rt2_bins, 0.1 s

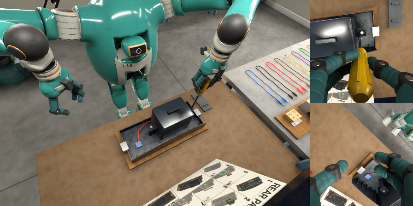R 337 -315 295, 0 0 -100, -69 72 0, 40, tips 0 -29 145, 12 28 147, -12 28 146. L 472 139 295, -1 0 -100, 19 98 0, 13, tips 0 16 145, 12 -11 145, -12 -16 145. Base. Camera 704 -228 742, -46 31 -83, 47 88 6

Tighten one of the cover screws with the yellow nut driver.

0 128 128 128 128 128 128 174 128 128 128 128 128 128 128 128 128 128 128 128 128 128 128 255 128 128 128 128 128 128 128 128 128 128 128 128
